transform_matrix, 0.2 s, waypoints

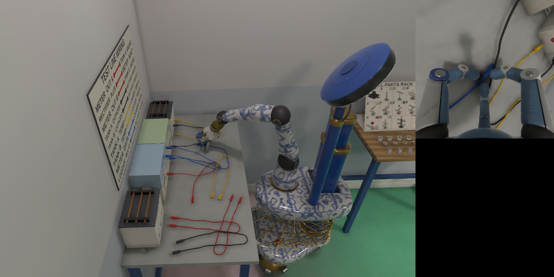R 527 -171 20, 49 -17 -85, 12 -96 26, 23, tips 0 -19 132, 17 9 133, -17 9 133. Base. Camera 474 1165 1134, 1 -78 -63, -100 1 -3
matrix: 0.862 0.121 0.493 0.527 0.232 -0.958 -0.171 -0.171 0.451 0.261 -0.853 0.020; gripper: 0.023; thumb: 0.000 -0.019 0.132; index: 0.017 0.009 0.133; middle: -0.017 0.009 0.133
base: 0.000 0.000 0.000

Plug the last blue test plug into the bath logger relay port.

matrix: 0.864 0.114 0.491 0.528 0.225 -0.959 -0.174 -0.173 0.451 0.261 -0.854 0.016
